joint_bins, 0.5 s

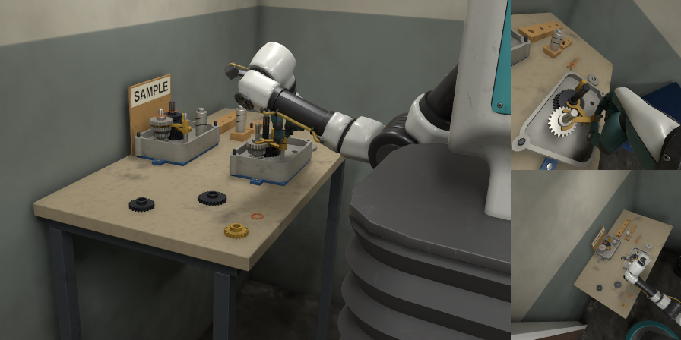R joints 28 14 79 -28 -99 76, 491 -447 877, 0 -5 -100, 3 -100 5, 4, tips 18 33 107, 18 59 108, 6 45 63, -11 43 56, -22 42 51. Torso joints 359. Base. Camera -8 624 1261, 44 -82 -36, -88 -48 4

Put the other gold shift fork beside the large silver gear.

129 128 129 128 126 127 24 128 122 129 127 136 129 128 127 131 129 126 130 127 127 129 128 128 128 128
